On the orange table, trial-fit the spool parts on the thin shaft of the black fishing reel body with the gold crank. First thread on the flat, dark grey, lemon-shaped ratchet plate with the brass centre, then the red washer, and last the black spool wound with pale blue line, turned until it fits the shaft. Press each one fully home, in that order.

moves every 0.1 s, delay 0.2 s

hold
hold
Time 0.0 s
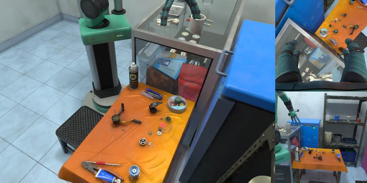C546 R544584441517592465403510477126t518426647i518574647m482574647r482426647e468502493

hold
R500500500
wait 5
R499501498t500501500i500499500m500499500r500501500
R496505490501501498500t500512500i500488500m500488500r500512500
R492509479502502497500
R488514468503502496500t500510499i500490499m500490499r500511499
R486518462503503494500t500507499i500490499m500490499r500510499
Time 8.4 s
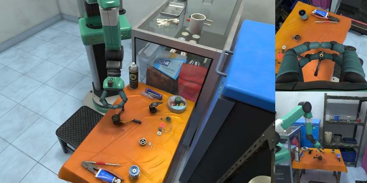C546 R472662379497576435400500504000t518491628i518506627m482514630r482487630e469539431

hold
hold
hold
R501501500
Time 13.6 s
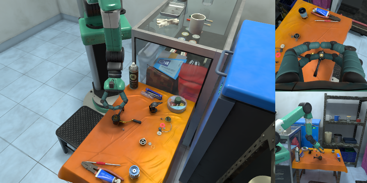C546 R473664379497576435400498502000t518491628i518506627m482514630r482487630e470541430

hold
R500506500
R500513500
R500516500
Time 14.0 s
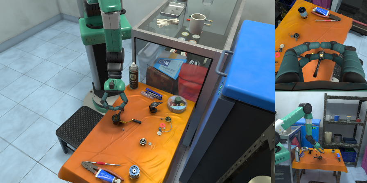C546 R473664379497576435400498502000t518491628i518506627m482514630r482487630e471541429

R500515500
R500513500
R500513501
R500509500
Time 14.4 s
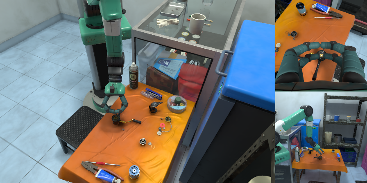C546 R473671379497576435400498502000t518491628i518506627m482514630r482487630e472547426

R500507500
R500505500
R500504500
R500504500
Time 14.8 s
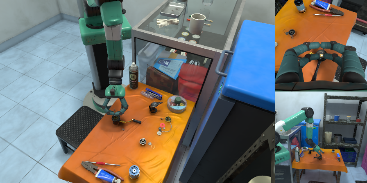C546 R473674379497576435400498502000t518491628i518506627m482514630r482487630e473551424

hold
hold
R500501501
R500498501
R500498500
